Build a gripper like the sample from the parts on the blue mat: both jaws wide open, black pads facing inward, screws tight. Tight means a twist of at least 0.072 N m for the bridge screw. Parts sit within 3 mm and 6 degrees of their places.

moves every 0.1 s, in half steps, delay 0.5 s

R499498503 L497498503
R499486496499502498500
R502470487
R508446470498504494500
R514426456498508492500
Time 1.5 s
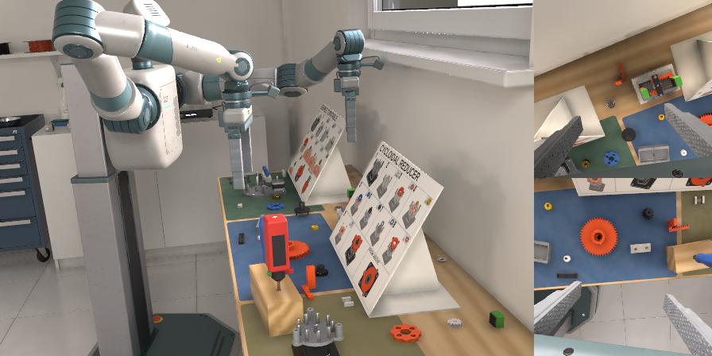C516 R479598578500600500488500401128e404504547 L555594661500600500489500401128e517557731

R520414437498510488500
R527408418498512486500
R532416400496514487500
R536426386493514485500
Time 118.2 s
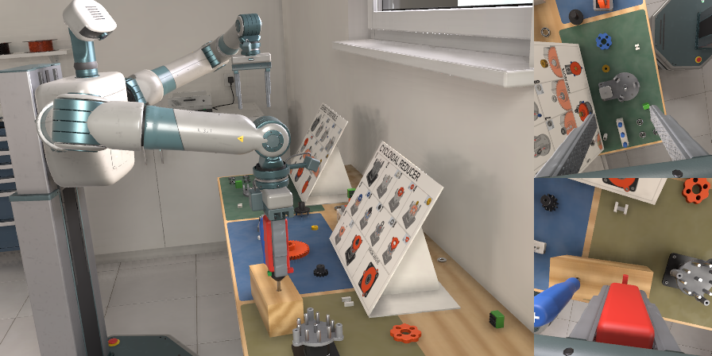C516 R496626510500600500520500402042e411545505 L485579730500600500400500497083e446539801

hold
R489492499
R474484495
R456474492
R445468489
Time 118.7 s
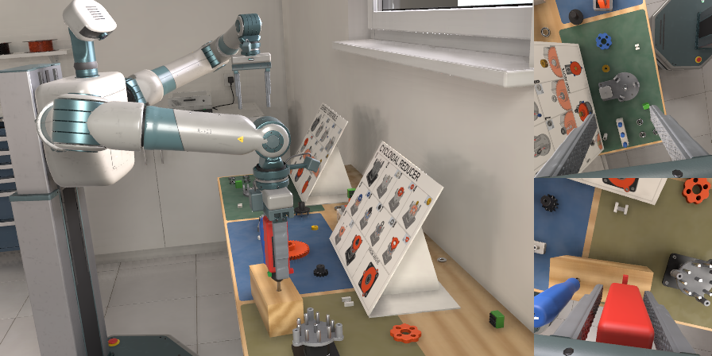C516 R496626510500600500520500402066e412545505 L485579730500600500400500497083e446539801

R445464489
R454462490e459494487
R467454495500502500500e469488492
R481438499499506498500e485480498
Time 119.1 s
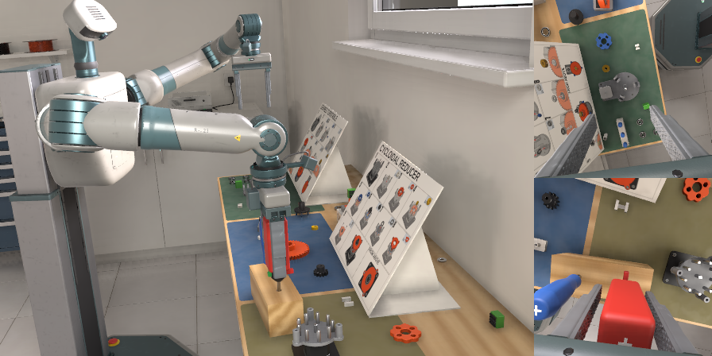C516 R494625510500600500520500402066e410545504 L485579730500600500400500497083e446539801

R492420502501510498500
R499402502501510498500
R503402512501512498500
R512414528499510498500
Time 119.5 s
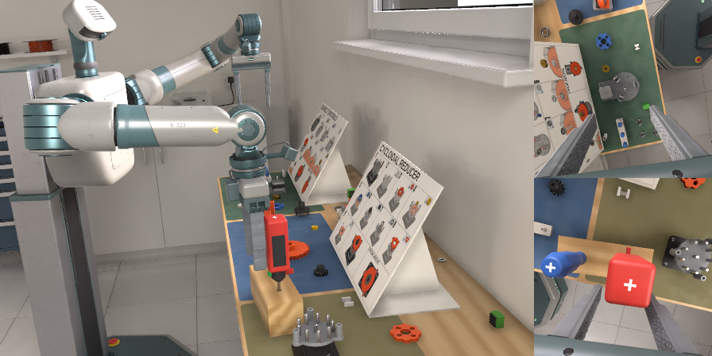C516 R485619507501600500520500402066e400545500 L484579730500600500400500497083e446539801

R520432548499510498500
R529444565499510498500e538460522
R530454568499510498500
R525464559501508498500
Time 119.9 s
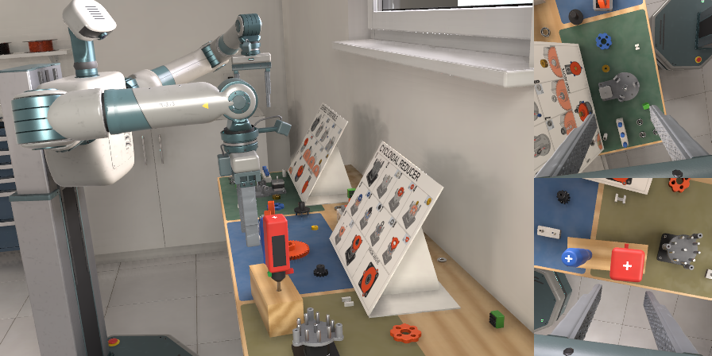C516 R484604507503600501515500401066e397541500 L485579730500600500400500497083e446539801

R515476539
hold
R500496506500502500500
hold
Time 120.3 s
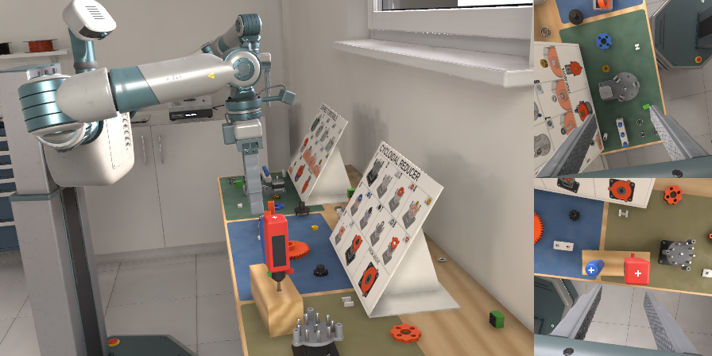C516 R488593516504600500508500400066e400536502 L485579730500600500400500497083e446539801

hold
hold
B500498502
B499491509
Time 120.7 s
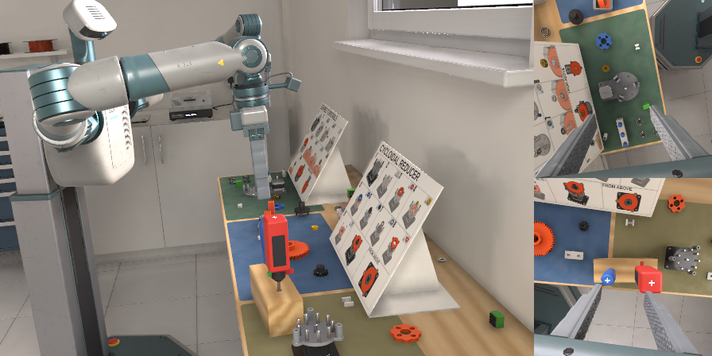C516 R491589522505600500506500400066e404532505 L485579730500600500400500497083e446539801

B498480520
R497498497 B498469531
B497459540
B497451548
B497444556
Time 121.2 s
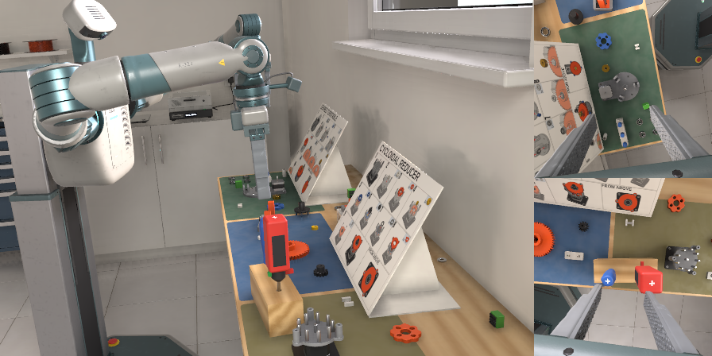C516 R492589523505600500505500400066e405532505 L484579731500600500400500496083e446539801

B497438562
B497434566
B497432568
B498431568
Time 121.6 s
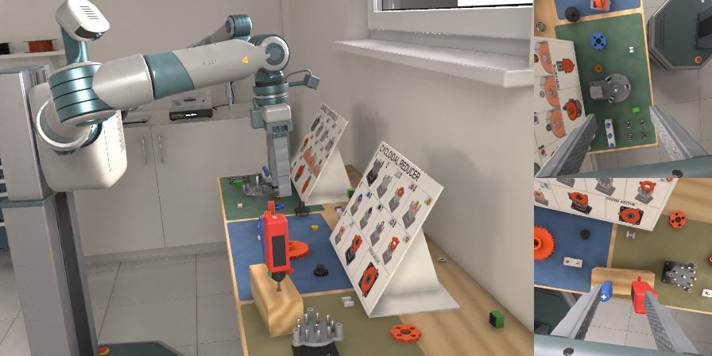C516 R502589523505600500515500401066e416532498 L475579729500600500401500486083e432539796

B497432567
B497435564
B497440560
B498446554
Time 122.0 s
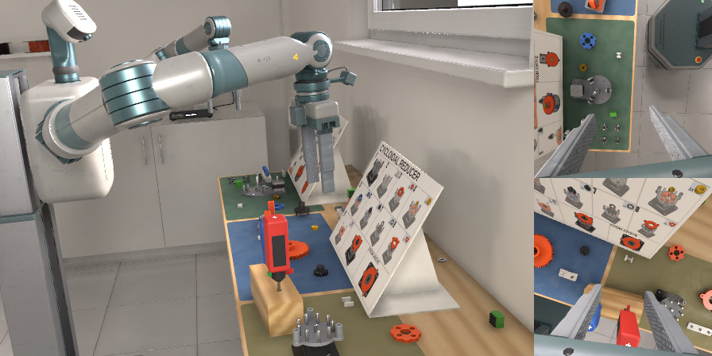C516 R523589525505600501533500406066e442532485 L457579723500600500405500468083e404539782

B498454546
B498463537
B498473528
B498483517
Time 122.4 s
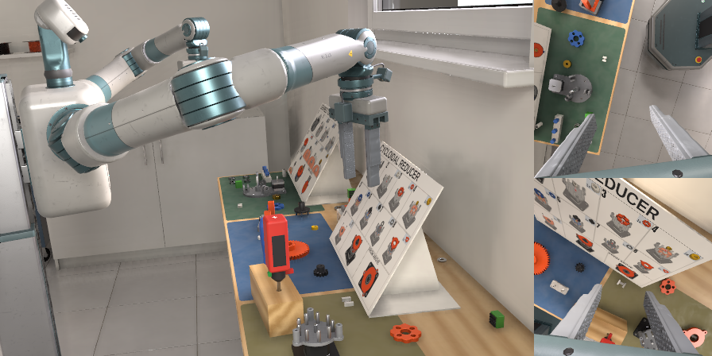C516 R544589532504600502551500414066e472532477 L441579713500600500413500450083e377539761

B499494507
hold
hold
hold
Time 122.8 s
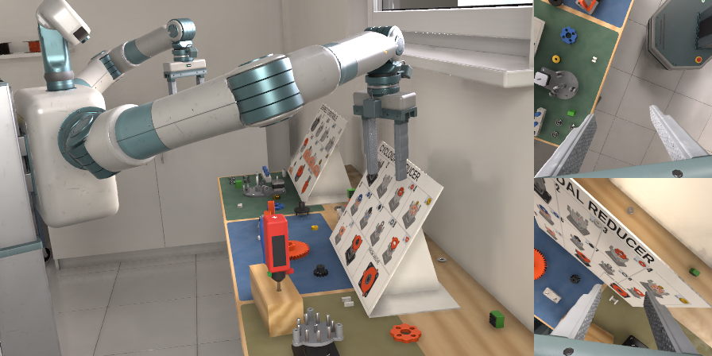C516 R557589538504600503562500421066e495532475 L432579705500600500420500440083e361539743

hold
hold
hold
hold
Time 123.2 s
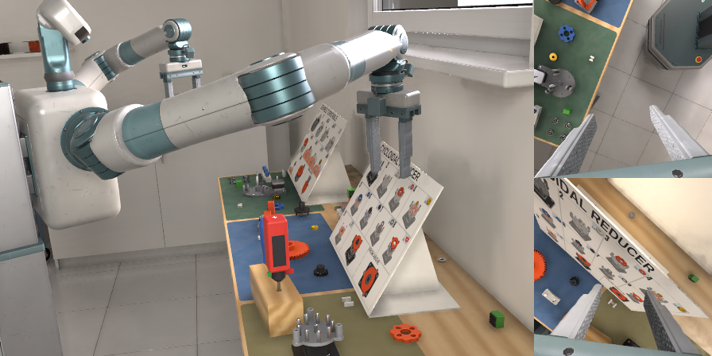C516 R558589541504600503563500422066e499532475 L430579705500600500421500438083e357539739

R496494499
R495482483
R492466463
R489444438
